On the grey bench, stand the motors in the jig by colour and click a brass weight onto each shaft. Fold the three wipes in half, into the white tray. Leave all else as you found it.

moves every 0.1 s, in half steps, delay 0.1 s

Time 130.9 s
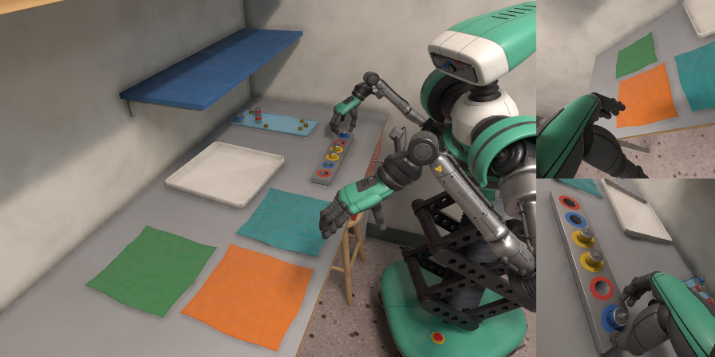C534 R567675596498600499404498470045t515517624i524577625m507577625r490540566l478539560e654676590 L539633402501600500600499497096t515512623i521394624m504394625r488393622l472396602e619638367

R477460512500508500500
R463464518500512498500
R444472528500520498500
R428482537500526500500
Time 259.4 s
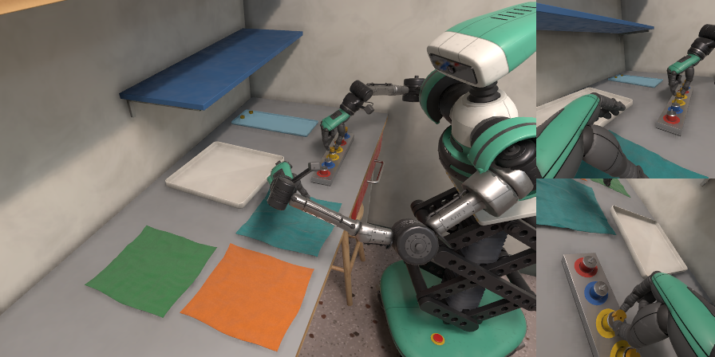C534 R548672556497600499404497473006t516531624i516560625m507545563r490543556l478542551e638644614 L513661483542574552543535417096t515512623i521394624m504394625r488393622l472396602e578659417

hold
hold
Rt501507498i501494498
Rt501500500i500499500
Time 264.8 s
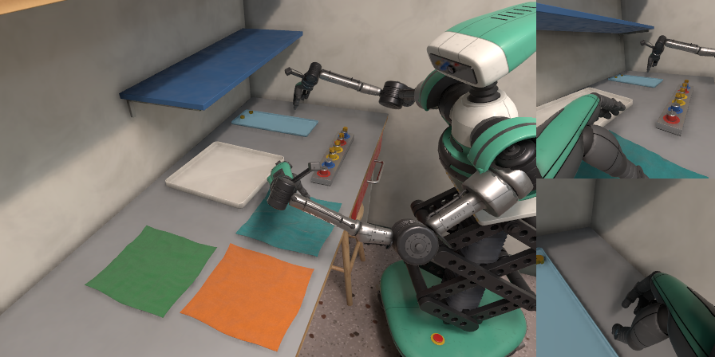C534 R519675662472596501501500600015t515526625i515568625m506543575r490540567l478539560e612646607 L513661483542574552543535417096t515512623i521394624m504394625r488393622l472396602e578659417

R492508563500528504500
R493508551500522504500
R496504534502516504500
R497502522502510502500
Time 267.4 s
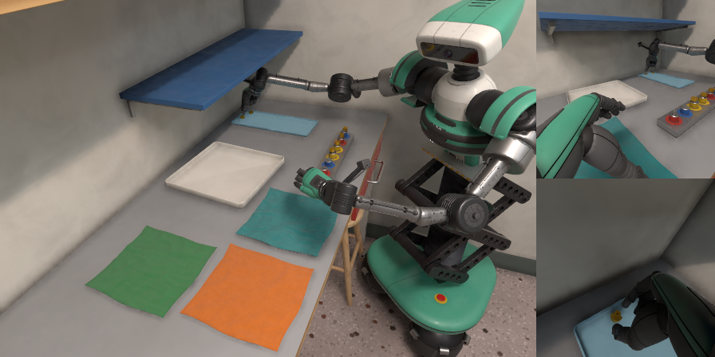C534 R461677655470595494480500598015t515526625i515568625m506543575r490540567l478539560e565641620 L531660477518574564572535440096t515512623i521394624m504394625r488393622l472396602e616659441

hold
hold
hold
hold
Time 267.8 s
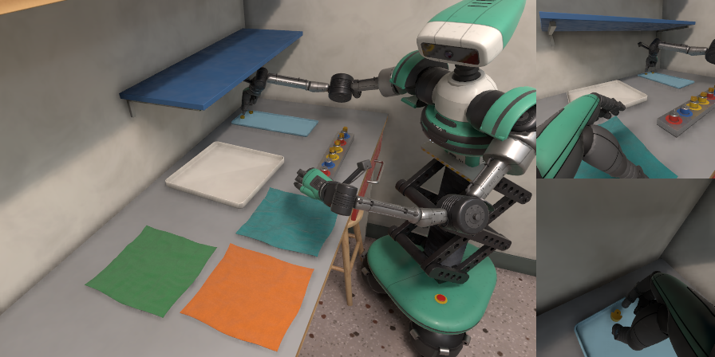C534 R461677655470595494480500598015t515526625i515568625m506543575r490540567l478539560e565642621 L531661477519574565572535440096t515512623i521394624m504394625r488393622l472396602e616659441

hold
R500500500500504502500
R500502500500508504500
R500504502500512506500
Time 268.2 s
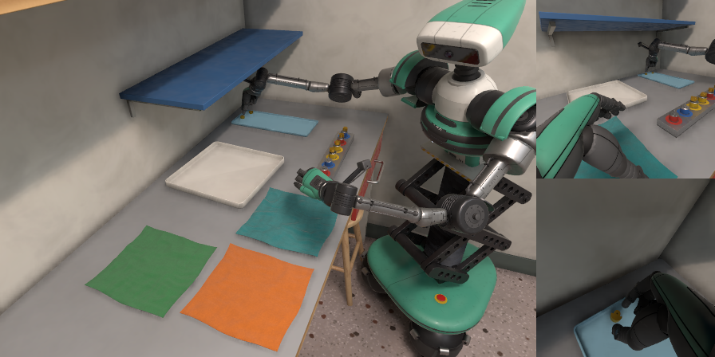C534 R461677655469595495483500599015t515526625i515568625m506543575r490540567l478539560e565642620 L531661477518574565572535440096t515512623i521394624m504394625r488393622l472396602e616659441

R498506502501516508500
R498508502499520510500
R498510500499524510500
R498510502501524510500
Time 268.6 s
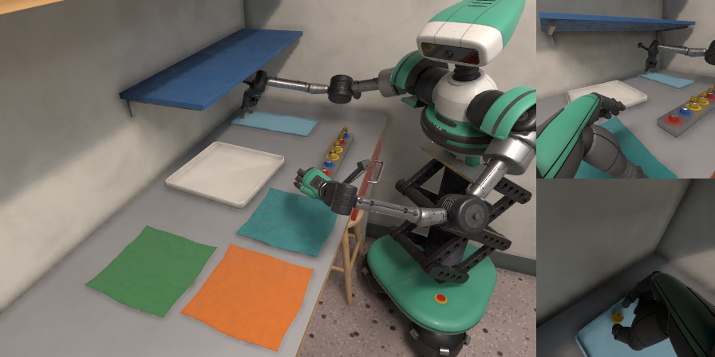C534 R460679655462593499496500600015t515526625i515568625m506543575r490540567l478539560e565643619 L531661477519574565572535440096t515512623i521394624m504394625r488393622l472396602e616659441

R498508502501524510500
R498508502501522510500
R500506502501518510500
R500504502500514506500
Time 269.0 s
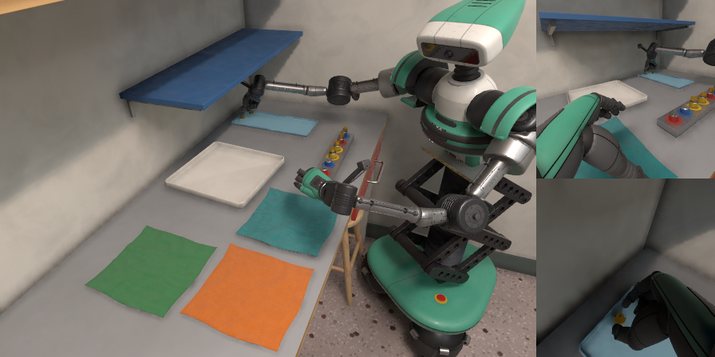C534 R460681656456590505511500599015t515526625i515568625m506543575r490540567l478539560e563643616 L531661477519574565572535440096t515512623i521394624m504394625r488393622l472396602e616659441

R500502502500508504500
R500500500500504502500
hold
hold
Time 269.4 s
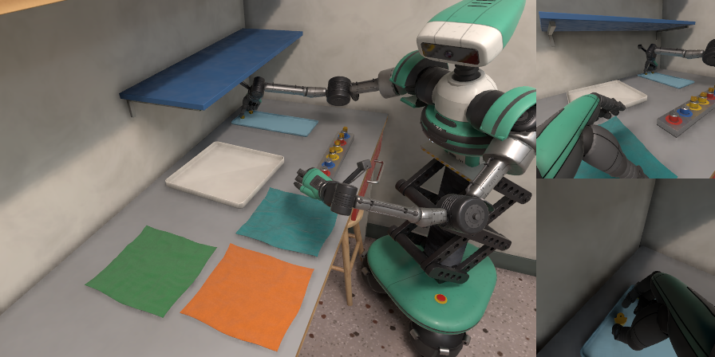C534 R459681656455589507515500599015t515526625i515568625m506543575r490540567l478539560e562643615 L531661477519574565572535440096t515512623i521394624m504394625r488393622l472396602e616659441

hold
hold
hold
R500498498
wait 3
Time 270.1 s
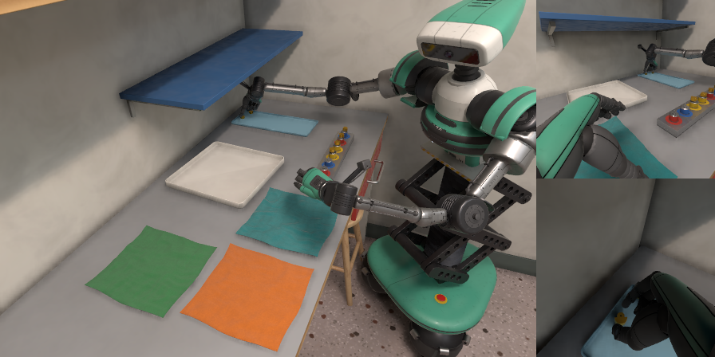C534 R459681656455589507515500599015t515526625i515568625m506543575r490540567l478539560e562643615 L531661477519574565572535440096t515512623i521394624m504394625r488393622l472396602e616659441

R500502500
R500506500
R500508500
R502512500
R502512500
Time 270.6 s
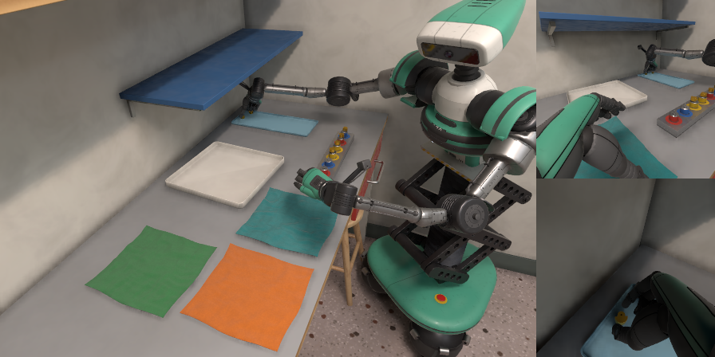C534 R459683656455589507515500599015t515526625i515568625m506543575r490540567l478539560e562643614 L531661477519574565572535440096t515512623i521394624m504394625r488393622l472396602e616659441

R500512500
R500508500
R500506500
R502504500
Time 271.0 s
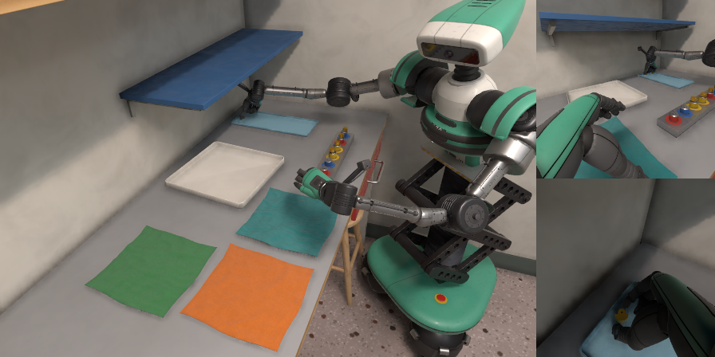C534 R459685656455589507515500599015t515526625i515568625m506543575r490540567l478539560e562643614 L531661477519574565572535440096t515512623i521394624m504394625r488393622l472396602e616659441

hold
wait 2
Rt499506500i500497501
hold
Ri500496500
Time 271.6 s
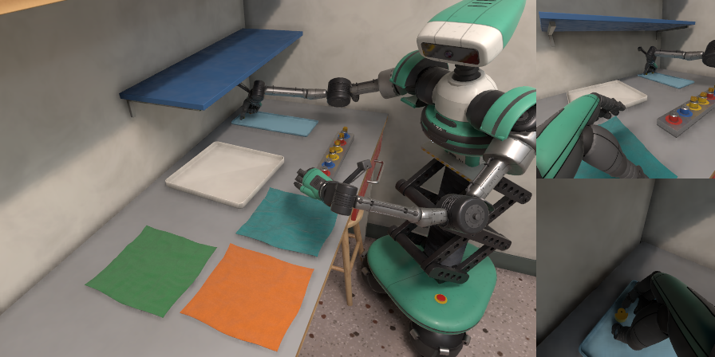C534 R460685656455589507515500599012t516528625i515567626m506543575r490540567l478539560e562644614 L531661477518574565572535440096t515512623i521394624m504394625r488393622l472396602e616659441

Rt499506499i500493499
Rt499506500i500493500
Rt499503500i500497500
Rt499506498i500496498m500500499r500500499l501500499
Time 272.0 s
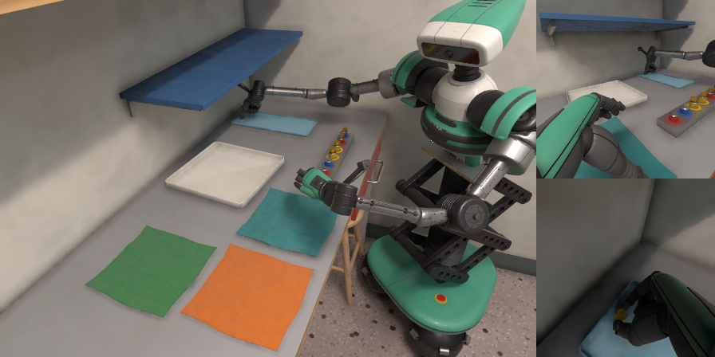C534 R460685656455589507515500599006t516532625i515563626m506543575r490540567l478539560e562644614 L531661477518574565572535440096t515512623i521394624m504394625r488393622l472396602e616659441

Rt500511496i502491496m500500497r500500497l501500497
Rt500515494i502486495
Ri502487496m500500497r500500497l501500497
Rt500512496i502489497m500500497r500500497l501500497
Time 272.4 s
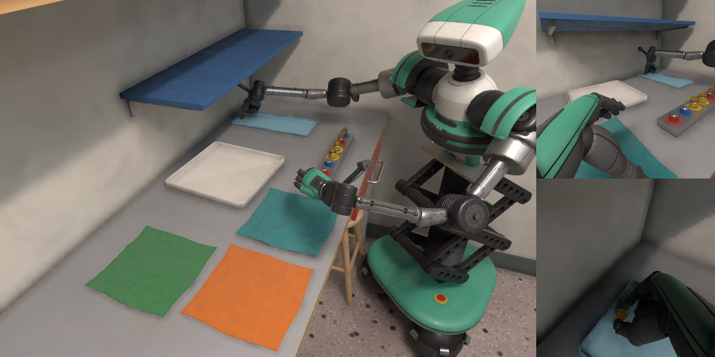C534 R460685656455589507515500599004t516533624i515562625m507543572r490540564l479539557e562644614 L531661477519574565572535440096t515512623i521394624m504394625r488393622l472396602e616659441

Rt499507498i501493498m500500497r500500497
Rt500506499i501494499m500500497r500500497l500500498
Rm500500497r500500497l500501498
Ri501493498m500500497r500501498
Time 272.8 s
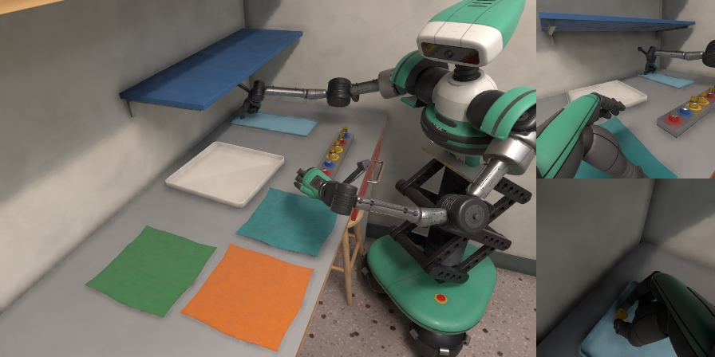C534 R460685656455589507515500599005t516533624i516563625m507544568r491540560l479539554e562644614 L531660477518574565572535440096t515512623i521394624m504394625r488393622l472396602e616659441

Rm500500497l500501499
R500496500m500501498r499501499l500501499
R498492500t500508498i501492498r499501499
R498484500t500506498i501494498m500501499l500501499
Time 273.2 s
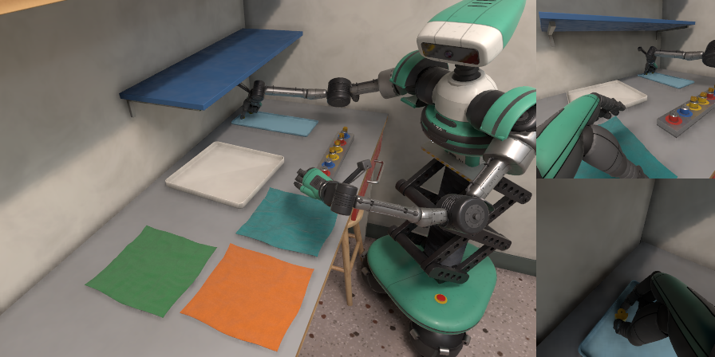C534 R460685656455589507515500599006t516533625i516563625m507544565r490541559l479541553e562643614 L531661477519574565572535440096t515512623i521394624m504394625r488393622l472396602e616659441

R500478500r500501499
R502474500r500501499
R502474500r500501500
R500476500
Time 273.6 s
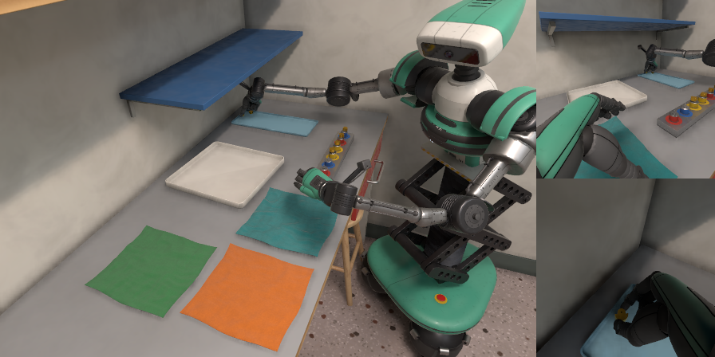C534 R459681656455589507515500599006t516533624i516563625m507545564r490542558l479541552e562643615 L531660477518574565572535440096t515512623i521394624m504394625r488393622l472396602e616659441

R500482500
R500490500
hold
R500498500
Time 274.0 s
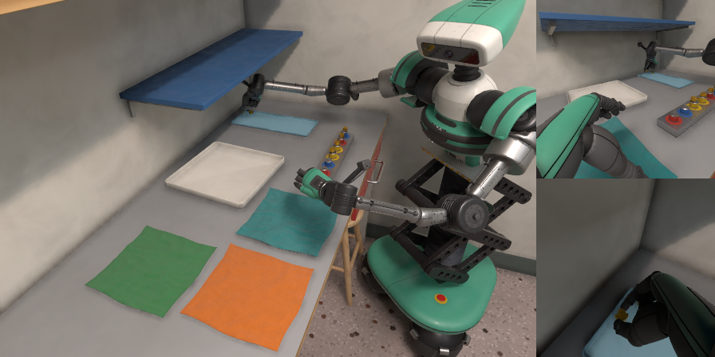C534 R459678656455589507515500599006t516533624i516563625m507545564r490542558l479541552e562642615 L531661477519574565572535440096t515512623i521394624m504394625r488393622l472396602e616659441

hold
hold
B501503496
B503513485
B507527468
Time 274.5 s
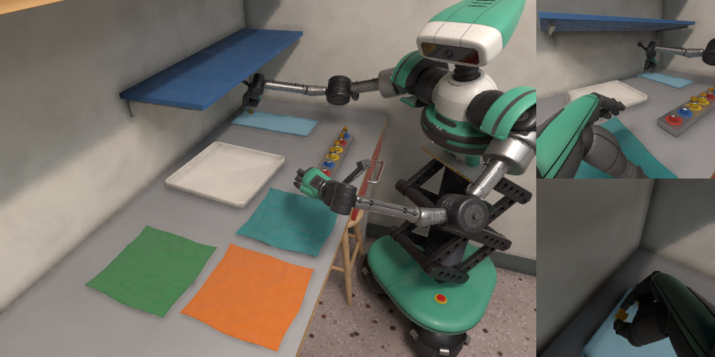C534 R461678657455589507517500599006t516533624i516563625m507545564r490542558l479541552e564642615 L530660478519574564571534439096t515512623i521394624m504394625r488393622l472396602e615659440

R502494496500500500500 B511541451
R502492494 B515552438
B518559430
B519561427
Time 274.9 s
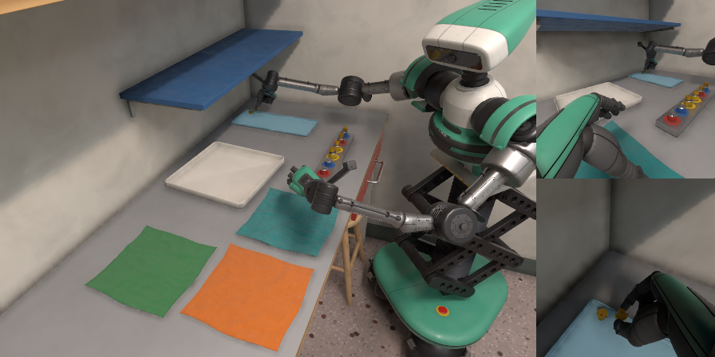C534 R484678668457589514532500595006t516533624i516563625m507545564r490542558l479541552e578642610 L524660479529574560560535428096t515512623i521394624m504394625r488393622l472396602e601659429

B518559428
B516553434
B513545445
B510533460
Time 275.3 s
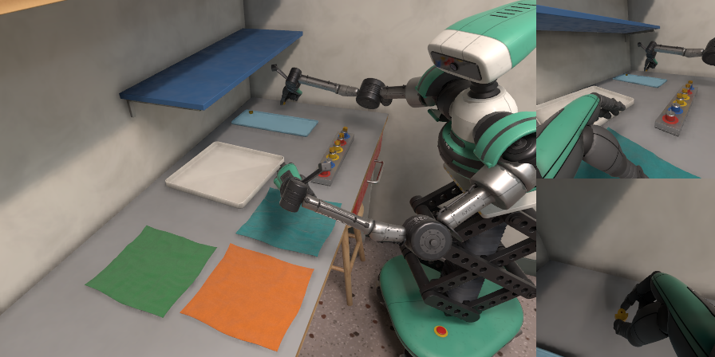C534 R512677675460589522549500587006t516533624i516563625m507545564r490542558l479541552e594642601 L516661483540574554546535418096t515512623i521394624m504394625r488393622l472396602e583659419

B505519477
hold
hold
hold
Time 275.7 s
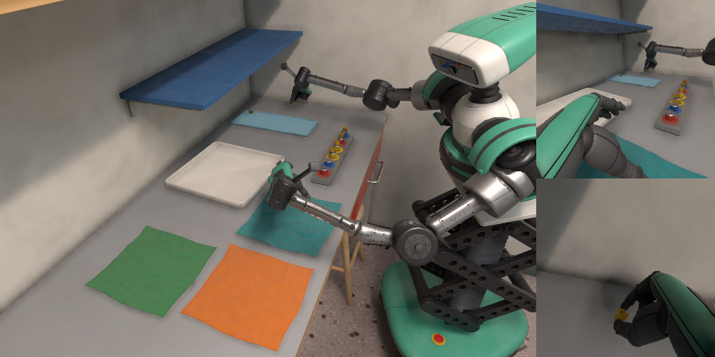C534 R518678677461589524553500585006t516533624i516563625m507545564r490542558l479541552e597642599 L514661484542574552543535416096t515512623i521394624m504394625r488393622l472396602e579659418

Rt501507498i500494499m500499501l500500501
hold
hold
hold
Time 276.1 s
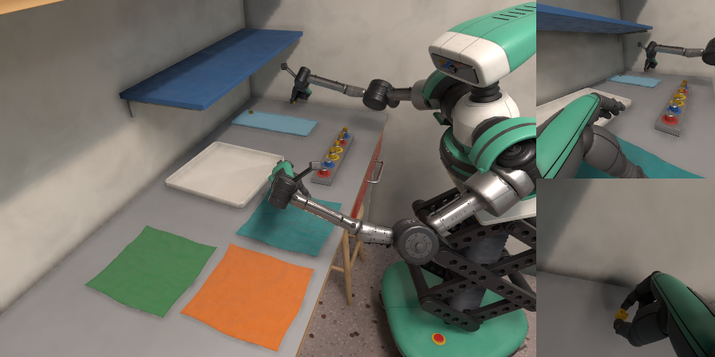C534 R518678677461589524553500585005t516533624i515563626m507544565r490542558l478541553e597642599 L514661484542574552543535416096t515512623i521394624m504394625r488393622l472396602e579659418

hold
hold
hold
R502496494500496500500
R501492488500490500500
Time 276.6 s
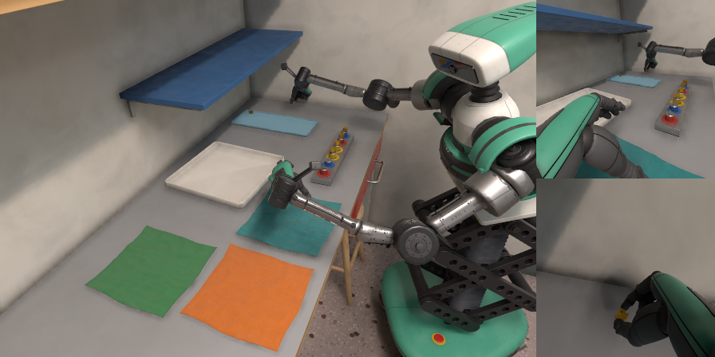C534 R518678677461589524553500585005t516533624i515563626m507544565r490542558l478541553e598642599 L514661484542574552543535416096t515512623i521394624m504394625r488393622l472396602e579659418

R503486480500484500500
R504480472500478500500
R508476463500470500500
R507476457500466500500i501492498
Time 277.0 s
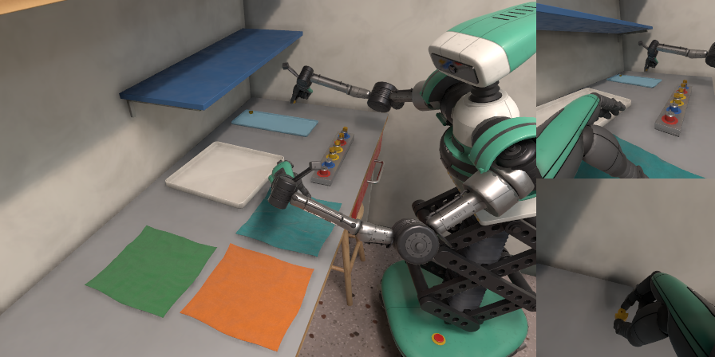C534 R519675672459589519542500591005t516533624i515563626m507544565r490542558l478541553e607647603 L514661484542574552543535416096t515512623i521394624m504394625r488393622l472396602e579659418

R509476449500464500500t501508498i501491497m500501499r500500499l500500499
R508480441500462500500t501509498i502489497r500501498
R510484433498462500500t501511497i502488496m500501498l500500498
R511488427498462498500t501513496i502488496
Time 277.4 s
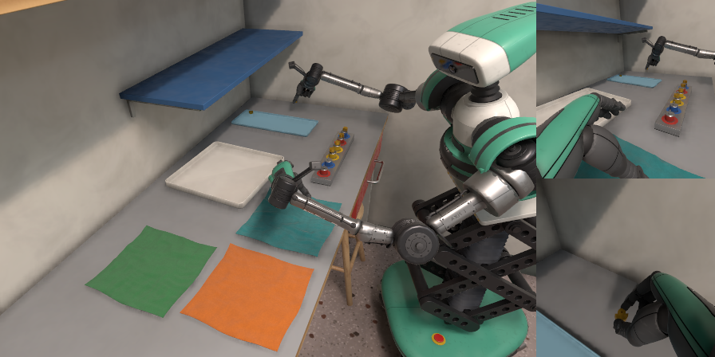C534 R521671662455589509518500598005t516533624i515562625m507545564r490543557l478541552e620650608 L514661484542574552543535416096t515512623i521394624m504394625r488393622l472396602e579659418

R511490423500462498500t501514496i502486496
R511492421500462500500i502487496
R511494421498462500500
R513494421498462500500e546504505
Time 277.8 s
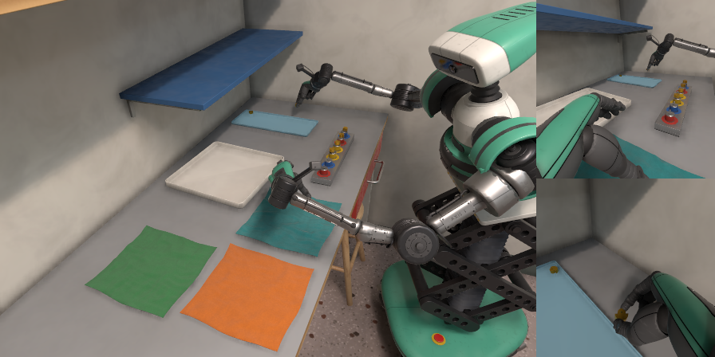C534 R524669646455589497493499600005t516534624i515562625m507545563r490543556l478541551e631651610 L514661484542574552543535416096t515512623i521394624m504394625r488393622l472396602e579659418

R513494421498462500500e542506501
R513494419498462500500
R513494421498464500500
R513496421498464500500
